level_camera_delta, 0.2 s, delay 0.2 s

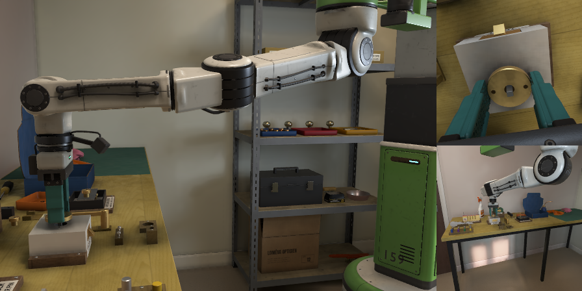R -310 234 751, 1 100 0, 21 0 -98, 48. Base. Camera 318, 0 13 99, 100 -1 0

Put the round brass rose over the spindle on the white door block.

R501502502500500501490 B500500500
